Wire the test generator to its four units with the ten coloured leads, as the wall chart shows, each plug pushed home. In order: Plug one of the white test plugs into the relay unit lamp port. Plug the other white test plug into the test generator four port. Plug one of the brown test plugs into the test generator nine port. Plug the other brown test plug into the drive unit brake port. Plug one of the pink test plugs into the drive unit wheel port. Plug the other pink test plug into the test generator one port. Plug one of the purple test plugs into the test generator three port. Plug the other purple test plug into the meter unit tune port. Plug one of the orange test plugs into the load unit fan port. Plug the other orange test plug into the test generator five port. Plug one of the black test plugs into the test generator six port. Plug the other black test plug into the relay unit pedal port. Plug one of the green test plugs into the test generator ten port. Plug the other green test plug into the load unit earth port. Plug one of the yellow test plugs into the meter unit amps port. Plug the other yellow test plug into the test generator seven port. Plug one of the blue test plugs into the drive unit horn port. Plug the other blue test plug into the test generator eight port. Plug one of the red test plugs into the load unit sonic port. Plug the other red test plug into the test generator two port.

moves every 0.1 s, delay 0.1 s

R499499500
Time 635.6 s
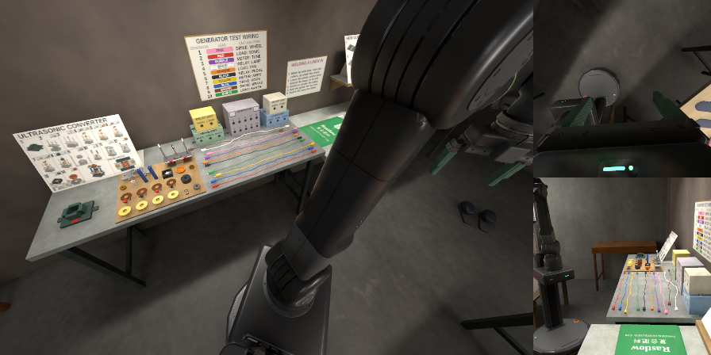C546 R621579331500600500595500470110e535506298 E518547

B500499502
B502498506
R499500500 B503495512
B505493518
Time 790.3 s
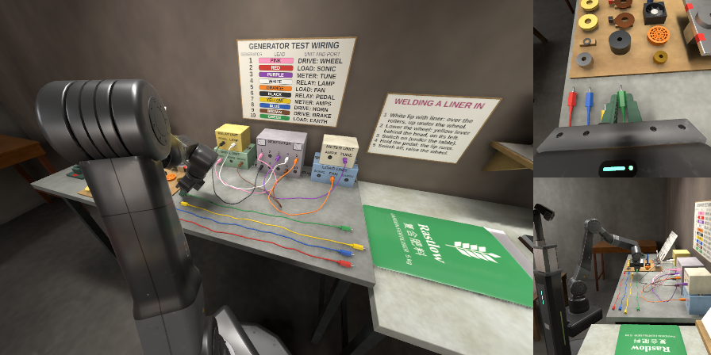C534 R413611394442579519530500595015e453514304 E458534

R512451493500515500500
R517452492500517500500
R523456490500518500500
R528462489500518500500
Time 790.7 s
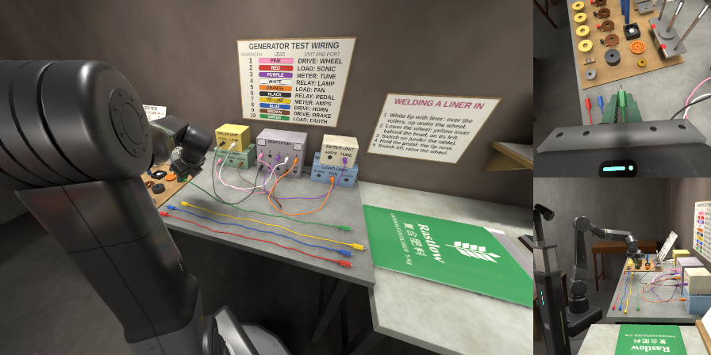C534 R420590391448579533553500585015e458509285 E458534

R533469489500518500500
R537474489500518500500
R542480487500518500500
R546485486500518499500
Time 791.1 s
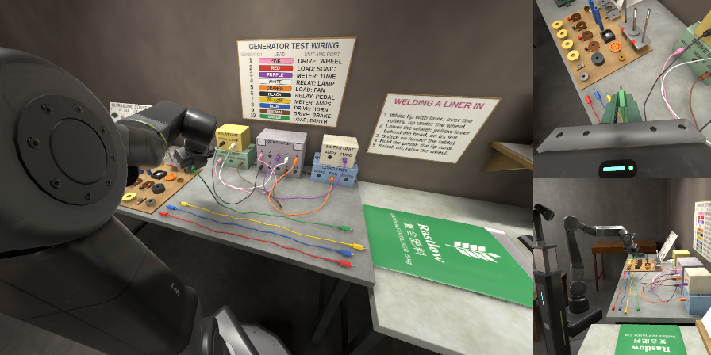C534 R439578385460579547576501564015e461508269 E458534

R549489487500518499500
R552493488500518500500
R554497492500518500500
R554499496500517499500
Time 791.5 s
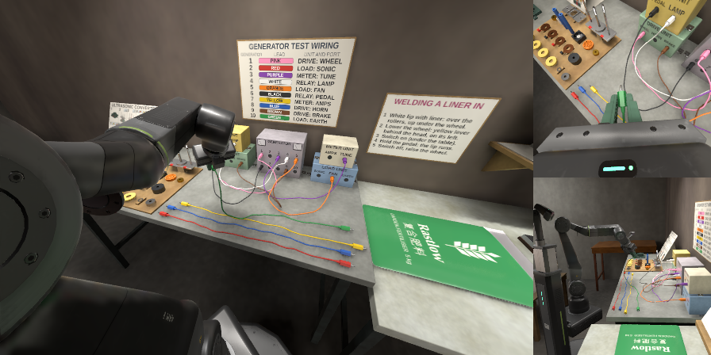C534 R462575381474578556591501542015e461509259 E458534

R554501501500516499500
R555503506499515499500
R554506512499514499500
R552508516500513499500
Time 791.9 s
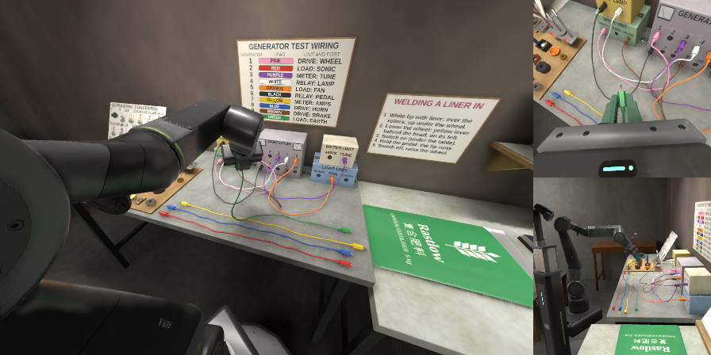C534 R483576384485579560597501523015e459509264 E458534

R549511521500512499500
R547512524500511499500
R546514527500509499500
R545514528501509500500
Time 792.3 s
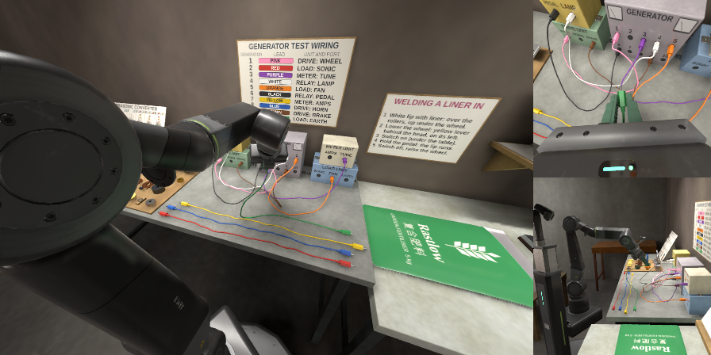C534 R506582395496579561600500505015e463509279 E458534

R544514529501509500500
R544514528500509499500
R543516528500509499500
R539518527500509499500
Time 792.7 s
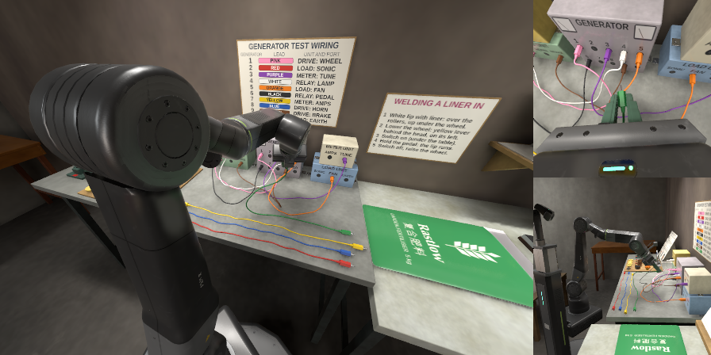C534 R523588406504579561600500493015e471512296 E458534

R532524525500510499500
R524530522501511500500
R515533519501511500500
R506534515500510499500
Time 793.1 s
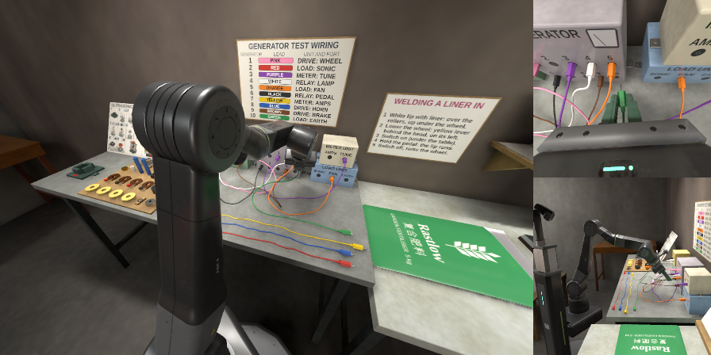C534 R534600415513579560597501477015e477517310 E458534

R495529513500507499500
R488522511
R486516509500501500500
R488511507
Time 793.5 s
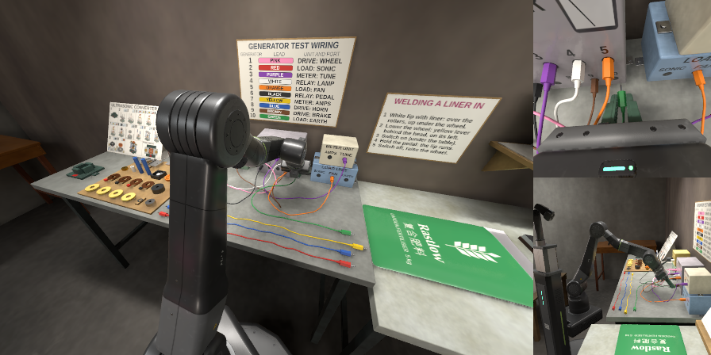C534 R531610421518579559596500471015e477520316 E458534

R492506503
hold
hold
hold
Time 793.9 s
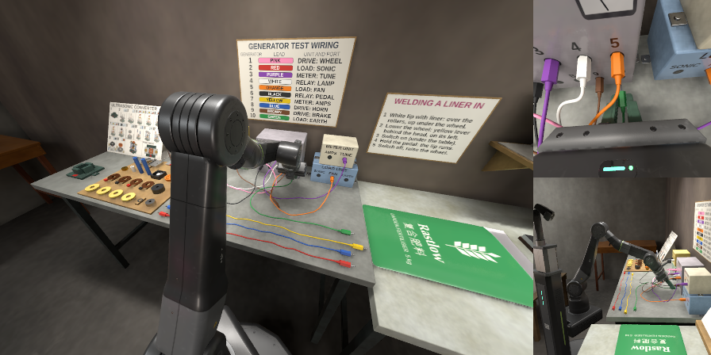C534 R529612421518579559596500471015e477520317 E458534

hold
hold
hold
hold
R501499504
